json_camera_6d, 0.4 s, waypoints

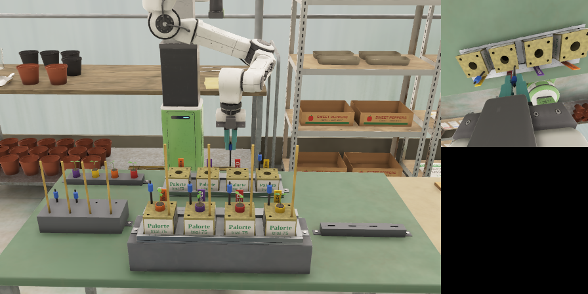R 34 -6 1421, 0 91 41, -100 -1 3, 12. Base. Camera 738, 0 -91 -41
{"arm": {"position": [0.034, -0.006, 1.421], "rotation": [-0.031, 0.414, -0.910, -1.000, -0.011, 0.029], "gripper": 0.012}, "base": [0.000, 0.000, 0.000]}

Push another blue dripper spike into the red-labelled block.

{"arm": {"position": [0.033, -0.002, 1.426], "rotation": [-0.031, 0.415, -0.909, -1.000, -0.012, 0.029], "gripper": 0.008}, "base": [0.000, 0.000, 0.000]}
